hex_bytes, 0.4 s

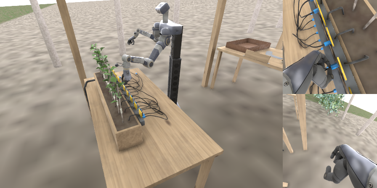R -190 632 2356, -8 96 -29, -97 0 25, 16, tips 17 25 106, 17 69 107, 7 44 74, -10 40 66, -21 39 60. L -210 695 1287, -45 82 35, -44 -55 71, 0, tips 17 -39 105, 18 -58 109, 7 -44 66, -10 -41 59, -21 -40 53. Base. Camera 854, -3 55 84, 100 5 0

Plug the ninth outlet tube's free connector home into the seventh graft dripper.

803804802800800800D57800800800800800800800800800800800800800800800822804805800800800FFF7FD80E8098037EC7FF80080183B8028008307F980D82A800800800
